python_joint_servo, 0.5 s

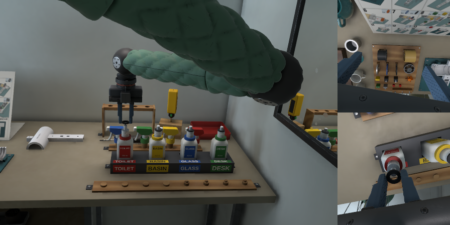R joints 48 53 -69 111 62 -86 44, 669 -268 993, 0 0 -100, 19 -98 0, 25. L joints 35 66 -37 99 71 -94 23, 717 570 1107, 0 0 -100, 0 -100 0, 110. Torso joints 930. Base. Camera -257 -467 1383, 93 5 -35, 8 -99 7
right.servo_j([0.841, 0.925, -1.196, 1.940, 1.088, -1.502, 0.761])
right.gripper.move(0.025)
left.servo_j([0.611, 1.150, -0.637, 1.728, 1.235, -1.634, 0.393])
left.gripper.move(0.110)
torso.move(0.930)
base.move(0.000, 0.000, 0.000)

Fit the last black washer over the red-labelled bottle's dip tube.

right.servo_j([0.832, 0.918, -1.221, 1.916, 1.070, -1.470, 0.757])
right.gripper.move(0.000)
left.servo_j([0.612, 1.151, -0.637, 1.729, 1.235, -1.634, 0.393])
